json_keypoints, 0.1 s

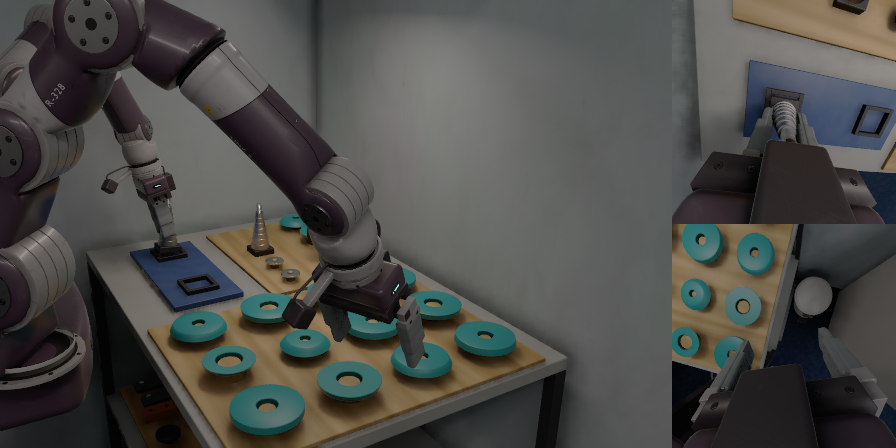R 432 -374 176, 37 17 -91, 42 -91 0, 94. L 401 410 77, 20 -8 -98, 1 -100 8, 33. Base. Camera 24 -967 579, 48 81 -33, 86 -51 1
{"right": {"points": [387.4, -394.5, 285.0, 408.4, -322.4, 175.4, 456.1, -426.0, 175.8]}, "left": {"points": [377.3, 419.1, 194.2, 401.5, 383.4, 79.2, 401.1, 435.8, 74.9]}, "base": [0.0, 0.0, 0.000]}

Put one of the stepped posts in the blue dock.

{"right": {"points": [386.5, -394.8, 285.2, 407.6, -322.8, 175.6, 455.3, -426.3, 176.0]}, "left": {"points": [379.9, 420.4, 195.2, 404.8, 391.6, 79.7, 404.5, 431.0, 76.6]}, "base": [0.2, 0.1, -0.001]}
